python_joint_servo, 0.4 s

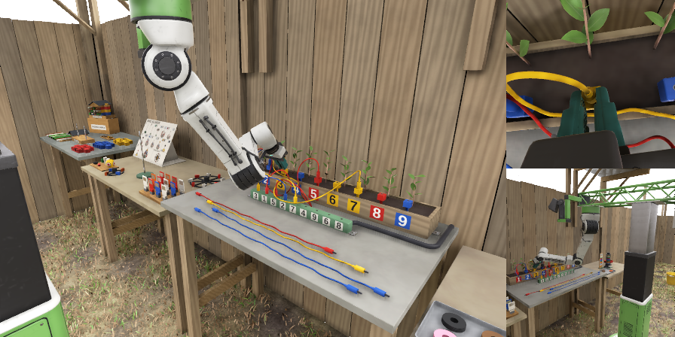R joints -151 -32 106 91 3 -70 47, 949 124 127, 65 4 -76, 5 -100 0, 12. Torso joints 572. Base. Camera -93 -712 538, 68 67 -30, 70 -72 -2
arm.servo_j([-2.631, -0.566, 1.858, 1.582, 0.052, -1.227, 0.820])
arm.gripper.move(0.012)
torso.move(0.572)
base.move(0.000, 0.000, 0.000)

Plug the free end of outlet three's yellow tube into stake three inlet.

arm.servo_j([-2.651, -0.579, 1.880, 1.584, 0.088, -1.271, 0.804])
arm.gripper.move(0.000)
torso.move(0.571)
